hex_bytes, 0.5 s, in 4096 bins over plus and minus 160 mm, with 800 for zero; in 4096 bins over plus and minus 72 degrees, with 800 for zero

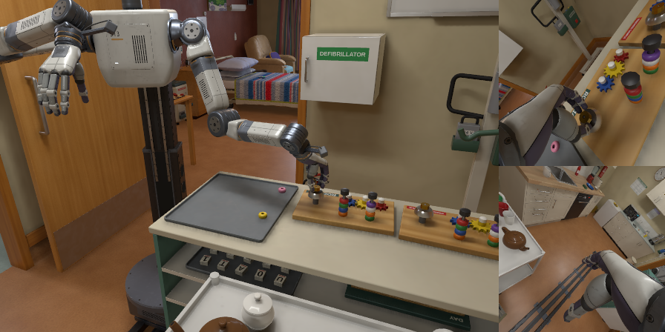R -430 192 868, 0 100 0, -4 0 -100, 96, tips 15 -12 123, 21 106 124, 4 106 125, -13 107 122, -28 104 102. L 221 551 1123, 0 100 -1, -76 -1 -65, 27, tips 15 -25 124, 24 -68 125, 6 -68 126, -10 -41 65, -22 -39 59. Base. Camera 640, -1 39 92, 100 2 0

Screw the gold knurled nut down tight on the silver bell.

8008008008008008000008008008008008008008008008008008008008008008007FD80A8038067FA6D3B92800800800800800800800800800800800800800800800800800800
